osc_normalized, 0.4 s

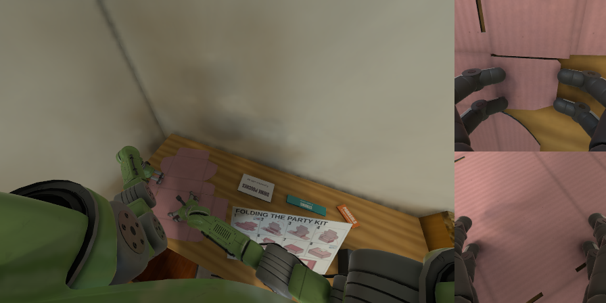R 308 282 26, 33 56 -76, 86 -50 1, 126, tips 18 -74 147, 18 74 147, -18 74 147, -18 -74 147. L 429 505 4, 0 -13 -99, 2 99 -13, 52, tips 19 35 132, 18 -33 132, -18 -33 132, -18 35 132. Base. Camera 102 13 838, 59 10 -80, 16 -99 0

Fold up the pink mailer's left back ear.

[0.000, 0.000, 0.000, 0.000, 0.000, 0.000, -1.00, 0.000, 0.000, 0.000, 0.000, 0.000, 0.000, 0.000, 0.000, 0.000, 0.000, -0.008, -0.001, 0.003, -0.010, 0.031, 0.082, 0.003, 0.024, 0.41, 0.000, -0.012, -0.005, 0.000, 0.000, 0.000, 0.000, 0.000, 0.000, 0.000, -0.006, 0.000, 0.000, 0.000, 0.000]
